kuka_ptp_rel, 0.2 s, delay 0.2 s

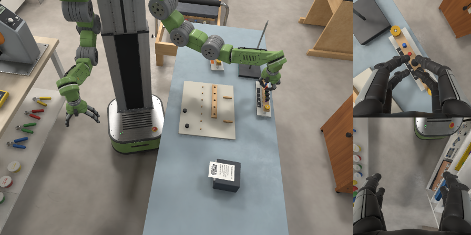R joints 11 -33 78 69 117 152 16, 423 -262 63, 0 0 -100, 0 100 0, 126, tips 18 -74 147, 18 74 147, -18 74 147, -18 -74 147. L joints 53 42 30 36 116 126 -64, 386 733 129, -21 27 -94, 79 61 1, 10, tips 18 13 147, 18 -12 146, -18 -12 146, -18 12 146. Torso joints 668. Base. Camera 1223 15 1143, -56 15 -82, 19 98 5

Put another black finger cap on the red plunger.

R: PTP_REL {A1 -0.08, A2 -0.11, A3 0.05, A4 0.09, A5 -0.05, A6 0.03, A7 0.05}
L: PTP_REL {A1 -3.85, A2 -9.30, A3 7.05, A4 4.56, A5 -2.60, A6 4.00, A7 -3.68}
L: GRIP(31.4)
